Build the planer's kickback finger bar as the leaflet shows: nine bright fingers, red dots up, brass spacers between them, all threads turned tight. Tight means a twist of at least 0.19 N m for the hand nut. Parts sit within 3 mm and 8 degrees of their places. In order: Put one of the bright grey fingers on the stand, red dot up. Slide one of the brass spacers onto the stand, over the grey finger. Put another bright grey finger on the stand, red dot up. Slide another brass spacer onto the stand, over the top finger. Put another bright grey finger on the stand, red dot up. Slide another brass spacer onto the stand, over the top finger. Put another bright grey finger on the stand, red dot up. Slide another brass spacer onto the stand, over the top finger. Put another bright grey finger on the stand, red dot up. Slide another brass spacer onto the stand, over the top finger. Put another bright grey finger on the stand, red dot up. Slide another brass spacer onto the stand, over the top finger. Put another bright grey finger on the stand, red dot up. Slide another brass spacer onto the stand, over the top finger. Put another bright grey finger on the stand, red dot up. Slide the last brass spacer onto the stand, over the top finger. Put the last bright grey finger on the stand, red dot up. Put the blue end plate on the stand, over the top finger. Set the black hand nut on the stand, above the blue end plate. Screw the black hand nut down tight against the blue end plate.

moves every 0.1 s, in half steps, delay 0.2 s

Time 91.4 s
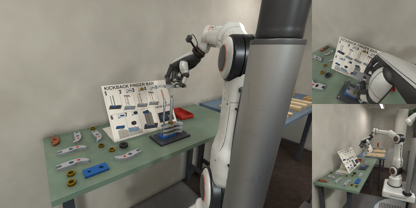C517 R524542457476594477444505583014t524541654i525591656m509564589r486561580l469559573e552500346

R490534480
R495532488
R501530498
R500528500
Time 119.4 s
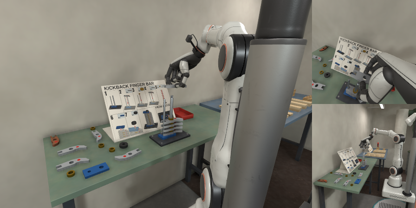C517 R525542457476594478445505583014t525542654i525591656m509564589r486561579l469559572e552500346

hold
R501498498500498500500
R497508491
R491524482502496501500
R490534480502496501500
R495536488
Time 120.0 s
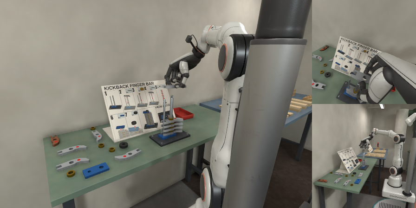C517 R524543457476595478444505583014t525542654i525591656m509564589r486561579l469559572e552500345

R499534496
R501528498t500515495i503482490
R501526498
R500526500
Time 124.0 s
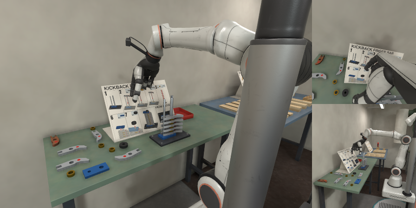C517 R474548438474596486478508597071t522503677i521629678m509562605r486557594l470556584e560501331

R381522458497526501500
R379524459496526501500
R377526465496528501500
R374530473496530501500
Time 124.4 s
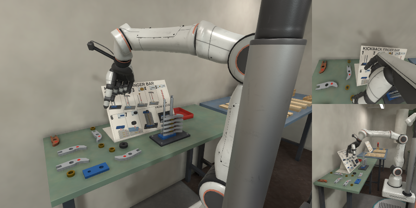C517 R448553429474596491497509600071t522503677i521629678m509562605r486557594l470556584e555500341

R382536490496528501500
R389542507496528501500
R410552539496526501500
R437560574496524501500
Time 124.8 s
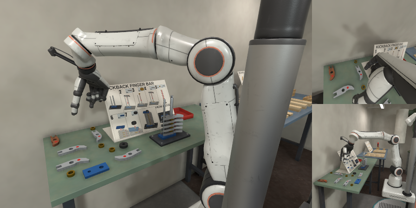C517 R422559424473596495520511597071t522503677i521629678m509562605r486557594l470556584e532503352

R469562604497520501500
R491564615499514502500
R505570598499510504500
R507580576
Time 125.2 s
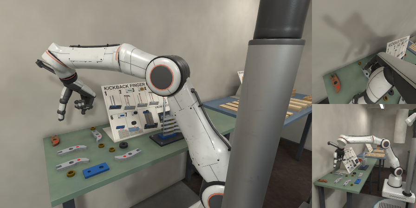C517 R406572437474597498538512592071t522503677i521629678m509562605r486557594l470556584e509513363

R507572544501504503500
R505556523
R505528506
hold
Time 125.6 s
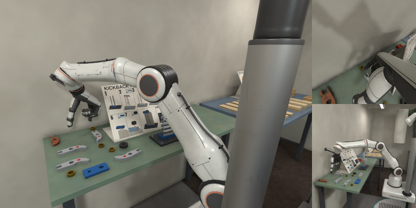C517 R406589453473596498542514590071t522503677i521629678m509562605r486557594l470556584e504519371

hold
hold
R504498501
hold
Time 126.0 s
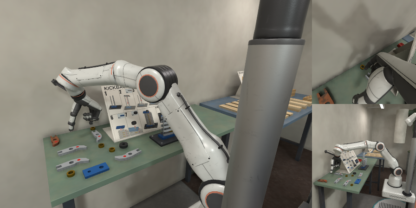C517 R406592454473596499543513590071t522503677i521629678m509562605r486557594l470556584e504519371

R504498501
R506496502
hold
hold
hold
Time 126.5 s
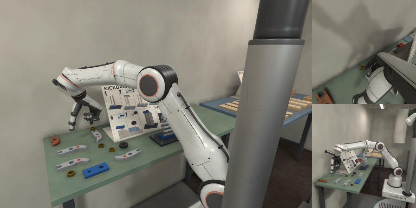C517 R407592455473596499543513590071t522503677i521629678m509562605r486557594l470556584e504519371

R500514519
R497528535
R497538535
R499534523
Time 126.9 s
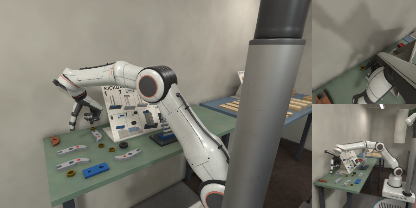C517 R406594457473596499543513589071t522503677i521629678m509562605r486557594l470556584e503520372

R501530511
R500522500
R497510482
R492504464
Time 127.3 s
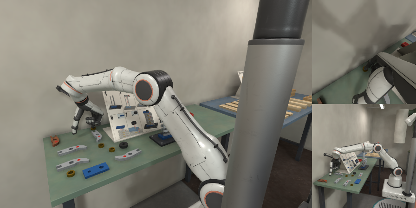C517 R406602461473596499543513590070t522503677i522629678m509562605r486557594l470556584e501524376

R488504452
R487502448
R486502445
R486502445i499498501
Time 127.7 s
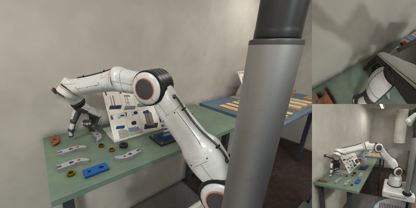C517 R404602454473596500543512590071t522503677i522631678m509562605r486557594l470556584e501522373

R487502448i499497501
R488502446
R488504446
R487504448
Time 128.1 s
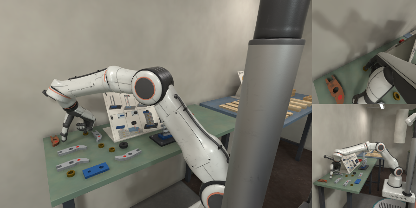C517 R400602443473596500543512590071t522503677i521630678m509562605r486557594l470556584e501520368

R488504450i500497500
R490504457
R494504473
R499502489
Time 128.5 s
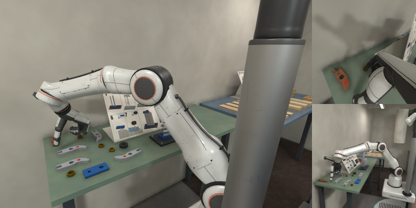C517 R397602433473596500543512590071t522503677i521630678m509562605r486557594l470556584e500519364

hold
hold
hold
R503484499t500503500i500499500
R503464499497498501500t500509500i500501500
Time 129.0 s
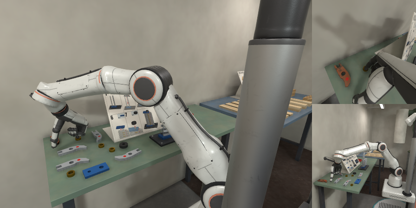C517 R397602431473596500543512590070t522503677i521629678m509562605r486557594l470556584e500519363

R507440504501484503500t500511500i500501500
R512436510504468501500t500511500
R518458516507448504500t500509499
R524492524508436507500t500509493
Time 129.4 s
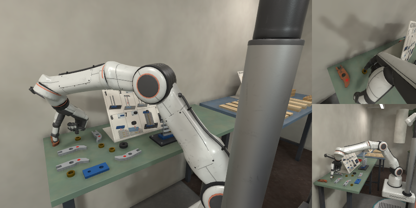C517 R397594432472596498535512593061t522513677i521629678m509562605r486557594l470556584e502518363

R530518531508434507500t500510486
R532530533506442508500
R532534531504460508500t500503492
R528530524503482505500t501506491
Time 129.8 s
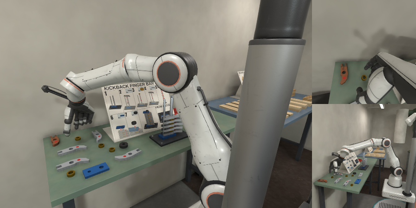C517 R402594436473596490489507599047t522527666i521629678m509562605r486557594l470556584e516510362

R517520512503494503500t502510491i500497500
R507506504t502514493i501487501m500500497r500501497l500500498
Rt500502499i500496500m501500500r500501500l500499500
Ri500495500m500500501r500500501
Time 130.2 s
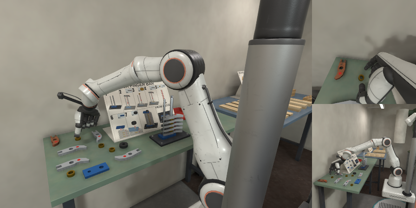C517 R406600440472595488475505597036t524536655i521627678m509562605r486557594l470556584e520508364

Ri500493499
Rt500496500i500490497
R501500498i500489488
R501500496i501488480
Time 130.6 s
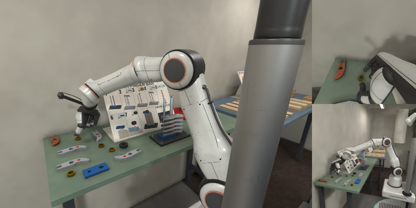C517 R406599441471595488475505597031t523536655i522615678m509562605r486557594l470555585e521508364

Ri502490483
Rt500501500i501497491
Rt500499501i501497498
Rt500504500i501495498m500500498r500500498l500501499
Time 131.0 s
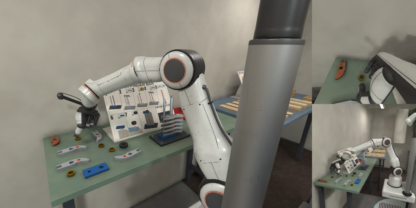C517 R406600440471595488476505597025t524534654i523600657m509562605r486557594l470555585e521508364

Rt500501500i500498500m501500500r499500500l500501500
Rt501505498i501495499m500500499r500500499l501500499
Rt501500500i499501501m500500501r500500501l501500501
Rt500499500
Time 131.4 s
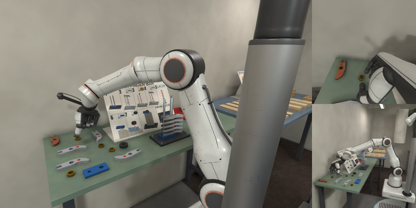C517 R406600440471595488476505597022t523536655i524597655m509562605r485557593l469556584e521508364

hold
Ri500501500
hold
R496506507
R486522519
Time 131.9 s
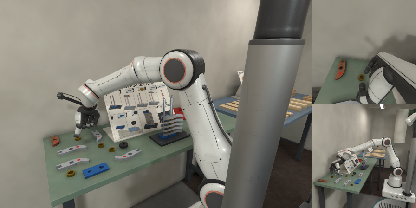C517 R406600440471595488476505597022t524536654i524597656m509562605r486557594l470556585e521508364

R485536522
R491542514
R498540506499500502500
R500528500
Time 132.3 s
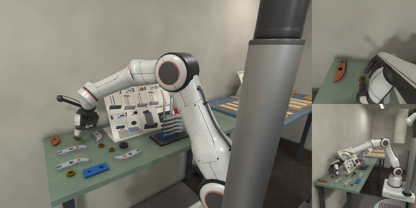C517 R403604443472595488475505597022t524536654i524598656m509562605r486557594l470556585e517511367

R503514499
R503506497i500500501
hold
hold
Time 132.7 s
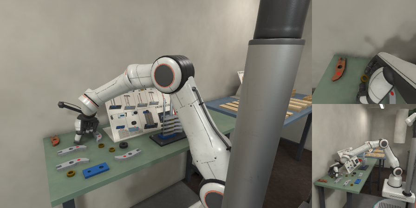C517 R402611444471595487475505597022t524536654i524597655m509562605r486557594l470556585e515512368

R503506497t501506500i500496501
hold
Ri500496501
Ri500497501
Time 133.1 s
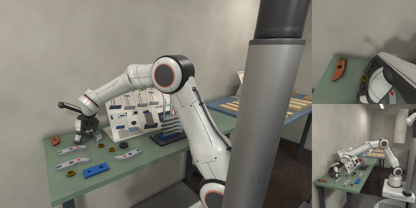C517 R402611444471595488475505597020t524537654i524596655m509562605r486557594l470556585e515512368

Ri500497501
Rt499502500i500497501
Rt500503500i500497501
Rt500504500i500496501
Rt500501499i500499500
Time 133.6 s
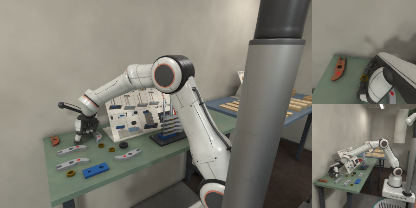C517 R402611444471595488475505597012t524542654i525590656m509562605r486557594l470556585e515512368

Rt501507497i501494497m500500497r500500497l500500497
Rt501512495i502489495m500499495r500500496l501500496
Rt501514495i502487495r500500496
R503496497t501514495i502486495m500500495r500500496l501501496
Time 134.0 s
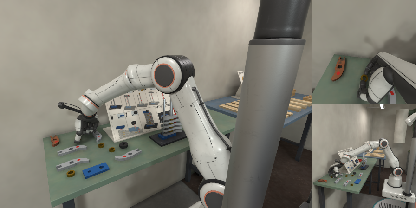C517 R402611444471595488475505597009t525544654i525588655m509562603r486557592l470556583e515512368

R503484497m500500495r500500496
R503464499i503485494m500500496r500501496l501501497
R501442498t500510496i502489495m500500496r500501496l500501497
R502420492t500508497i501492496m500500496r500501496l500501497
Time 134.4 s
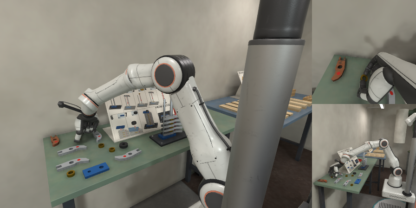C517 R403609444471595488475505597008t525545654i525588656m509561596r486557587l470557578e515512368

R504398482t500505498i501494497m500500496r500501496l500501497
R507376471t500507497i501492496m500501497r499501497l500501497
R513370460t501509496i502491496m500502498r499501497
R524368457t501511495i502490495m500502498r499502498l500501498
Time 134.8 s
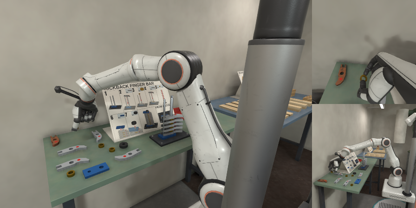C517 R403590442471595488476505597008t525545655i525587656m509561591r486558582l470558574e519509365

R540374460t501512495i502488495l500501499
R562382469t501514494i502487493m500501499r500502499
R584392480i503486493
R607410494t501516493i503484492
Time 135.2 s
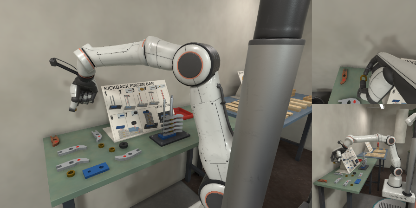C517 R409563433470595488476504597009t525545655i525587656m509564589r485560579l469560572e528504358

R623430503
R632454514499498497500
R635470524
R637484531
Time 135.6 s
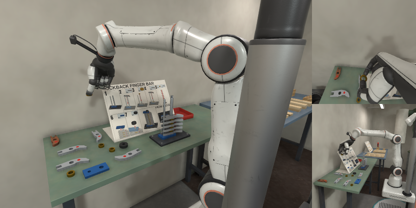C517 R432545432470595488476504597009t525545655i525587656m509564589r486561579l469560572e544500349

R640494534
R640498534
R636500535
R636500535
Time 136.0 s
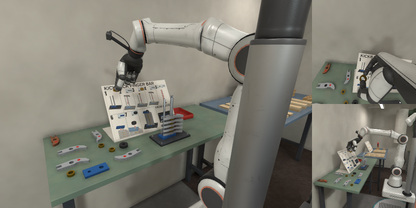C517 R461542439470595487475505597009t525545655i525587656m509564589r486561579l469560572e557500338

R637500537
R636500535
R640500536
R638502535
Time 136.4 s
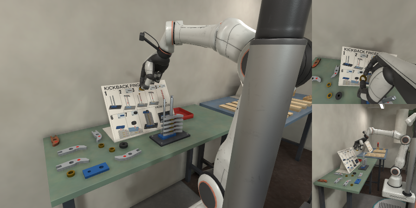C517 R490542446470595487475505597009t524545655i525587656m509564589r486561579l469560572e558501329

R626502533
R608502530
R577502520
R546502513
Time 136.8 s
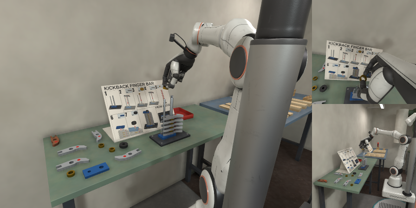C517 R518542453470594487475505597009t524545655i525587656m509564589r486561579l469560572e552501329

R519500506
hold
Rt501512495i502489495
R500500500501500498500t500508497i501493497m500500499
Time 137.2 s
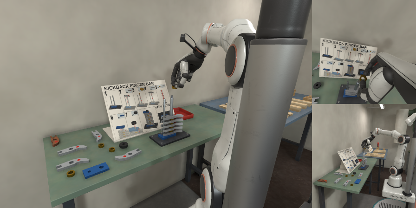C517 R527542456470595487475505597009t524545655i525587656m509564589r486561579l469560572e551501332

R496508499499500497500
R486524498495500496500
R484534499495500496500m500500501
R490536499496500499500
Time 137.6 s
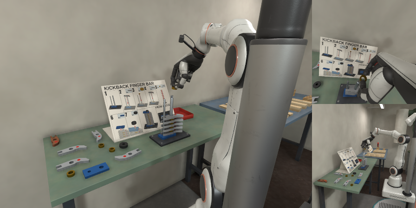C517 R526544456472595486475507597009t524545655i525587656m509564588r486561579l469560572e551501332

R496534499i501492497
R500530500i501493497
R503526499i501492497
R503524499i501493497
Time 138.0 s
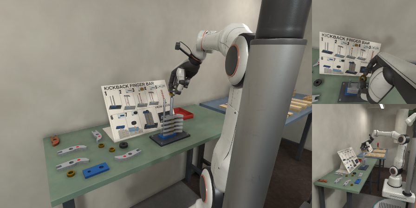C517 R524552455473595484475510596009t524545655i525587656m509564589r486561579l469560572e552501332

R500526500
R500530500
R502544501i501493497
R501566503t501510496i502491496
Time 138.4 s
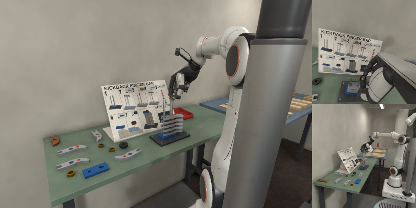C517 R524557455473595484475509596009t524545655i525586656m509564589r486561579l469560572e551501332

R502576501t501509496i501493497
R502572501t501511495i501492496
R502558501t501512494i502490495
R502540501t501514494i502489495
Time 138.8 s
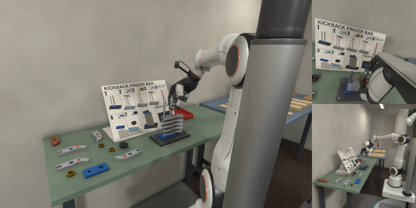C517 R524571455473595483475510596009t524545655i525586656m509564589r486561579l469560572e551501332

R500522500t501516493i502488494
Rt501517492i502486493
Rt501517493
Ri503486493
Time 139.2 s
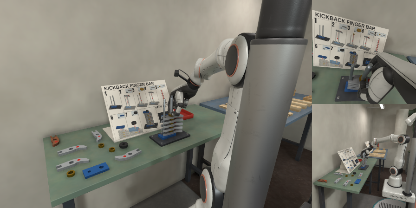C517 R524578455473595484475509596009t525545655i525586656m509564589r486561579l469560572e551501333

hold
R502506501t500509497i501493497
Rt499500500i499500500
R502504501t500499500i500501500
Rt500498500i500502500
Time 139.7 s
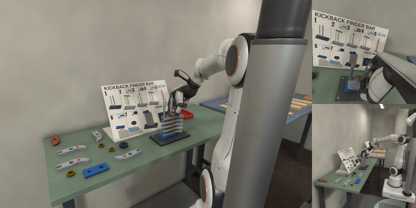C517 R524578455473595484475509596009t525544655i525586656m509564589r486561579l469560572e551501333

R502502501t500497500i500503500
R502500501t499497500i499503500
R504484499t499491500i499509500m500498506r500498505l501498504
R506458500t499491501i499510500m500497510l500498504
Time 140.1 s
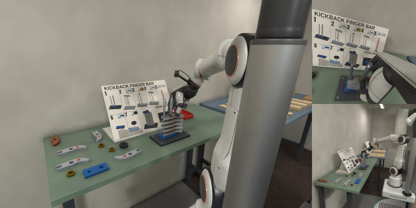C517 R524579455473595484475509596013t525542655i525589656m509564589r486561579l469560572e551501333

R506426500t499495500m500498511r500498510l501497508
R502394501m500500509l500499505
R494374498r500499506l500500504
R487364494m500501503r500500503l501500502
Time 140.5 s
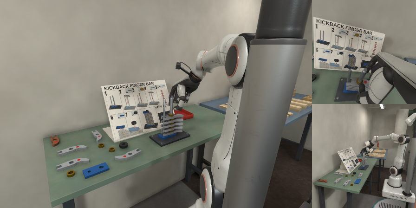C517 R526567456473595484475509597025t524533655i524599656m509561601r486558588l469556579e551501332

R461390484r500500503l501500502
R415434469498496499500r500500502l501500502
R381480458498494499500m500500501l500500502
R370512455499492502500l500499501
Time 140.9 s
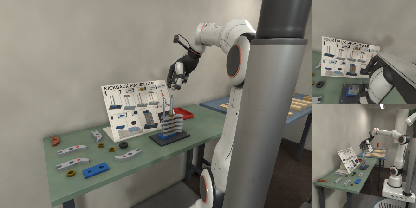C517 R519542454473595485476509597025t523534655i524599656m509562605r486558593l469556582e552501332

R372530453501490504500l501499501
R374542454501488504500
R378548455501486504500
R375554456501486504500
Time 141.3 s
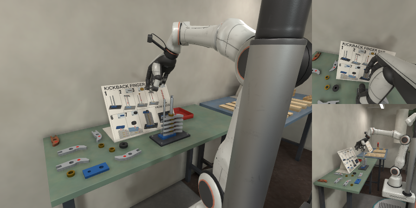C517 R492545444475595483469509595025t523534655i524599656m509562605r486557594l470556584e556501329

R377558457501486504500
R381560458501486504500
R382564456500486506500
R384564457500484506500
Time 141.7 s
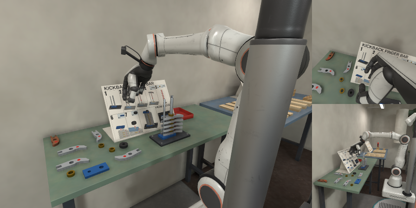C517 R465557434477595481459509591025t523534655i524599656m509562606r486557594l470556584e559501333

R384566457500484506500
R383564459500486506500
R381566458503486505500
R383566459503484505500
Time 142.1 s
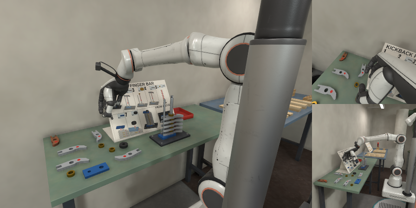C517 R440571425478595478449508585025t523534655i524599656m509562606r486557594l470556584e553500342

R394574462500486506500
R419586470500490506500
R448586479500494506500
R476570488
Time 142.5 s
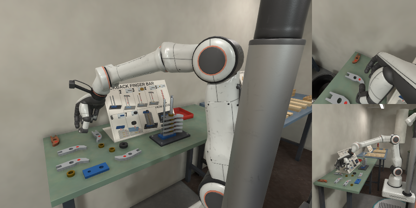C517 R416587417479595476439507579025t523534655i524599656m509562606r486557594l470556584e540501352

R494542498
hold
R504502501
hold
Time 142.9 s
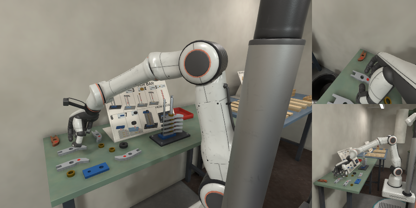C517 R411600415478595476438506578025t523534655i524599656m509562606r486557594l470556584e532503356

hold
R503498499
R500500500
R487514507500498500500
R475530513
